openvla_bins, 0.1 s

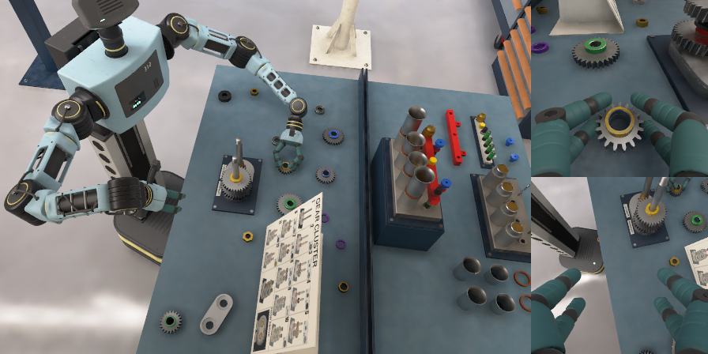R -276 54 1091, 13 8 99, 95 29 -15, 79, tips 19 -48 131, 19 48 131, -19 48 131, -19 -48 131. L 76 -44 1502, -22 97 -5, -97 -21 10, 18, tips 19 19 129, 19 -15 128, -19 -32 131, -19 32 131. Base. Camera 2113, 3 -55 -83

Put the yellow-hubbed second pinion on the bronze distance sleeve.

128 128 128 128 128 128 182 128 128 128 128 128 128 128 128 128 128 128 128 128 126 124 128 128 128 41 128 128 128 128 128 128 128 128 128 128 128 128 128 128 128
